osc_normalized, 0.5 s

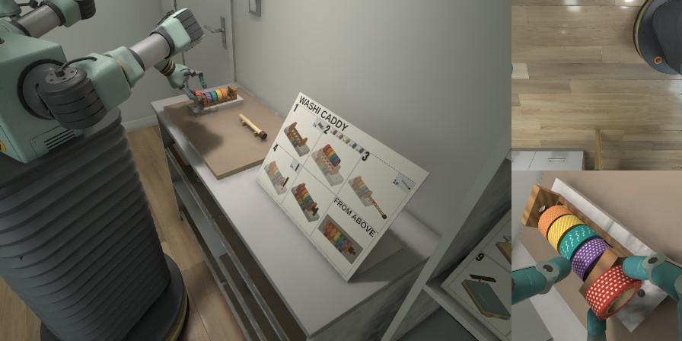R 626 -39 106, 57 -32 -76, -66 37 -66, 51, tips 0 -33 146, 29 16 146, -30 17 147. L 288 447 316, 0 0 -100, 0 -100 0, 142, tips 0 82 147, 71 -41 147, -71 -41 147. Base. Camera -273 -816 650, 67 38 -63, 49 -87 0

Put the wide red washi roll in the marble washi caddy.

[0.302, -0.163, 0.198, -0.045, -0.081, -0.010, 0.50, 0.000, 0.000, 0.000, -0.006, 0.003, 0.002, 0.005, -0.007, -0.004, -0.002, 0.000, 0.000, 0.000, 0.000, 0.000, -1.00, 0.000, 0.000, 0.000, 0.000, 0.000, 0.000, 0.000, 0.000, 0.000, 0.000, 0.000, 0.000]
